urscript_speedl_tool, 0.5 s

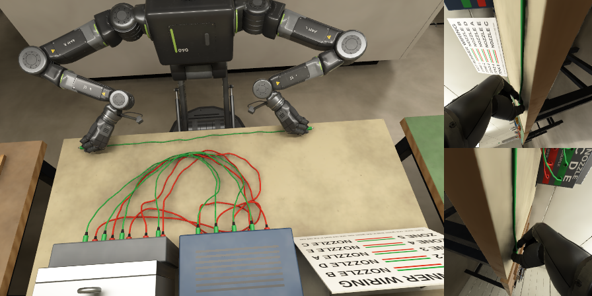R -508 876 482, -84 54 -8, 8 -1 -100, 1, tips 14 35 125, 15 60 127, 6 43 74, -10 40 66, -21 39 59. L 291 876 552, 84 55 7, -8 0 100, 1, tips 14 -36 125, 15 -60 127, 7 -44 74, -10 -40 66, -21 -39 60. Base. Camera 887, -2 88 47, 100 2 0

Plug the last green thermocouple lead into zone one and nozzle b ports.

speedl(in_tool([0.000, 0.000, 0.000, 0.00, 0.00, 0.00]), a=5) # right
rq_move(255) # right
set_thumb([0.007, 0.047, -0.023]) # right
set_index([0.011, -0.044, -0.025]) # right
set_middle([0.001, 0.000, -0.009]) # right
set_ring([0.000, -0.001, -0.010]) # right
set_little([0.001, 0.000, -0.007]) # right
speedl(in_tool([0.000, 0.000, 0.000, 0.00, 0.00, 0.00]), a=5) # left
rq_move(255) # left
set_thumb([0.005, -0.041, -0.019]) # left
set_index([0.009, 0.038, -0.022]) # left
set_middle([0.000, 0.000, -0.011]) # left
set_ring([0.000, 0.001, -0.010]) # left
set_little([0.001, -0.001, -0.008]) # left
set_base([0.000, 0.000, 0.000])
